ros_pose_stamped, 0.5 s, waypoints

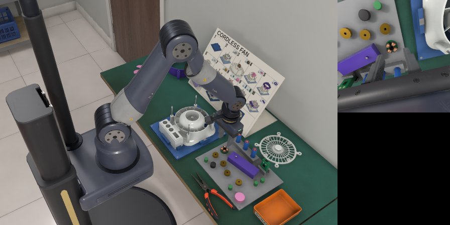R 460 -141 71, 0 1 -100, -2 100 1, 41. Base. Camera -215 -755 1128, 38 58 -72, 84 -55 1
pose: {position: {x: 0.4603, y: -0.1409, z: 0.0709}, orientation: {x: 0.009, y: -1.000, z: -0.006, w: 0.001}}
gripper: {position: 0.0408}
base: {forward: 0.0000, left: 0.0000, turn_left: 0.000}

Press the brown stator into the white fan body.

pose: {position: {x: 0.4635, y: -0.1455, z: 0.0634}, orientation: {x: 0.000, y: -1.000, z: -0.003, w: -0.001}}
base: {forward: 0.0001, left: -0.0001, turn_left: 0.000}
